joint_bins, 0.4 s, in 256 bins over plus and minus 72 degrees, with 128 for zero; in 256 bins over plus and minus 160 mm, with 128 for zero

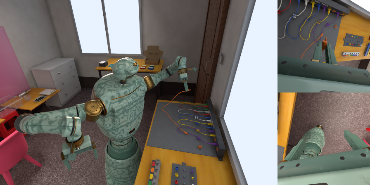R joints 71 110 -37 132 -109 123 -173, 297 -427 259, 0 1 -100, -36 -93 -1, 110. L joints 138 98 -84 132 148 -120 109, 366 385 320, 43 -16 -89, 42 -84 35, 12. Torso joints 231. Base. Camera 825 -556 860, -63 61 -48, 71 70 -5

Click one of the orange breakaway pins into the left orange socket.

128 128 128 128 128 128 128 255 105 105 105 120 91 159 121 0 129 128 128 128
